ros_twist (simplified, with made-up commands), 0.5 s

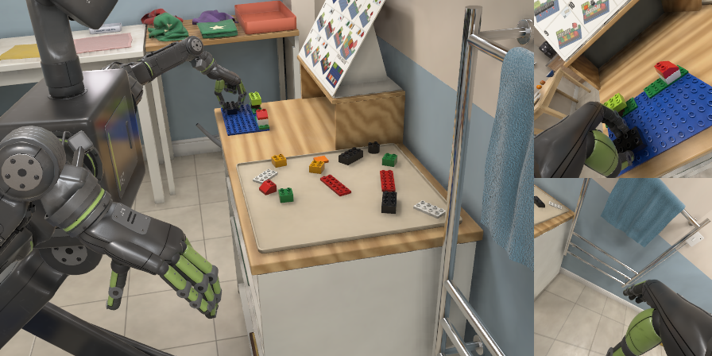R 239 -441 243, 0 0 -100, 100 0 0, 96, tips 15 -12 123, 21 106 124, 4 106 125, -13 107 122, -28 104 102. L 241 766 32, 1 1 -100, -98 -20 -1, 25, tips 13 -26 124, 22 -66 125, 5 -66 124, -10 -43 56, -22 -42 51. Base. Camera 390 -976 679, -3 88 -47, 100 0 -6

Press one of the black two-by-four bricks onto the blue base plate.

right_twist: {linear: {x: 0.000, y: -0.002, z: -0.001}, angular: {x: 0.01, y: 0.00, z: 0.00}}
right_gripper: {position: 0.096}
right_thumb: {thumb_x: 0.000, thumb_y: 0.000, thumb_z: 0.000}
right_index: {index_x: 0.000, index_y: 0.000, index_z: 0.000}
right_middle: {middle_x: 0.000, middle_y: 0.000, middle_z: 0.000}
right_ring: {ring_x: 0.000, ring_y: 0.000, ring_z: 0.000}
right_little: {little_x: 0.000, little_y: 0.000, little_z: 0.000}
left_twist: {linear: {x: -0.001, y: 0.000, z: -0.014}, angular: {x: 0.00, y: 0.00, z: 0.00}}
left_gripper: {position: 0.010}
left_thumb: {thumb_x: 0.000, thumb_y: 0.000, thumb_z: 0.000}
left_index: {index_x: 0.000, index_y: 0.000, index_z: 0.000}
left_middle: {middle_x: 0.000, middle_y: 0.000, middle_z: 0.000}
left_ring: {ring_x: 0.000, ring_y: 0.000, ring_z: 0.000}
left_little: {little_x: 0.000, little_y: 0.000, little_z: 0.000}
cmd_vel: {linear: {x: 0.000, y: 0.000}, angular: {z: 0.000}}
